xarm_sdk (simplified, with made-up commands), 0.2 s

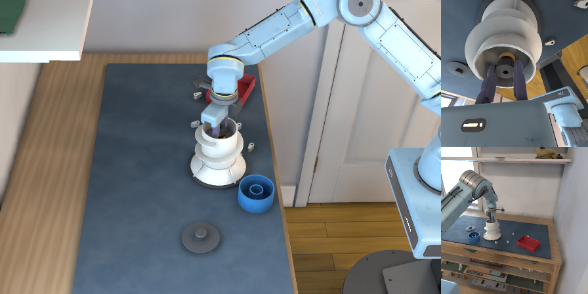R 649 -85 154, 0 0 -100, -52 -85 0, 28. Base. Camera 732 1052 1158, -5 -72 -69, -100 4 4
arm.set_servo_cartesian([648.5, -85.0, 154.2, -179.9, -0.1, -31.6])
arm.set_gripper_position(334)
base.move(0.0, 0.0, 0.0)

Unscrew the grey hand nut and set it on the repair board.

arm.set_servo_cartesian([647.7, -84.6, 155.9, -179.9, -0.1, -31.7])
arm.set_gripper_position(455)
base.move(-0.1, 0.0, 0.0)
